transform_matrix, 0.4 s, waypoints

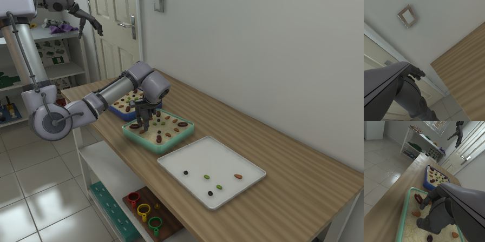R 359 -263 67, 0 0 -100, 15 99 0, 10, tips 15 29 124, 22 64 126, 5 43 74, -11 40 66, -27 37 59. L 454 444 251, 0 0 -100, -100 0 0, 96, tips 15 12 123, 26 -105 124, 5 -106 125, -16 -106 122, -40 -102 103. Base. Camera -62 -1054 613, 52 69 -51, 80 -60 1
right matrix: -0.988 0.154 -0.004 0.359 0.154 0.988 -0.004 -0.263 0.003 -0.005 -1.000 0.067; gripper: 0.010; thumb: 0.015 0.029 0.124; index: 0.022 0.064 0.126; middle: 0.005 0.043 0.074; ring: -0.011 0.040 0.066; little: -0.027 0.037 0.059
left matrix: -0.002 -1.000 0.000 0.454 -1.000 0.002 0.000 0.444 0.000 0.000 -1.000 0.251; gripper: 0.096; thumb: 0.015 0.012 0.123; index: 0.026 -0.105 0.124; middle: 0.005 -0.106 0.125; ring: -0.016 -0.106 0.122; little: -0.040 -0.102 0.103
base: 0.000 0.000 0.000

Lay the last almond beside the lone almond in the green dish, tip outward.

right matrix: -0.824 0.567 0.000 0.402 0.567 0.824 -0.004 -0.384 -0.003 -0.003 -1.000 0.084; gripper: 0.011; thumb: 0.015 0.028 0.124; index: 0.022 0.065 0.126
left matrix: -0.002 -1.000 0.000 0.454 -1.000 0.002 -0.001 0.443 0.001 0.000 -1.000 0.251
